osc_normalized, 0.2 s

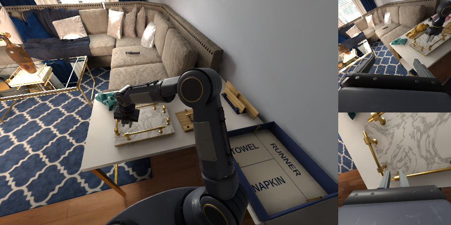R 524 45 106, 16 21 -97, -31 -92 -25, 24. L 377 443 370, 81 -41 -42, -56 -73 -38, 110. Base. Head -19 47. Camera 47 -25 669, 64 -22 -74, -33 -94 0

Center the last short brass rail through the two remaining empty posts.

[0.016, -0.270, -0.005, -0.009, -0.023, -0.236, 0.56, 0.000, 0.000, 0.000, 0.000, 0.000, 0.000, -1.00, 0.000, 0.000, 0.000, 0.000, 0.000]
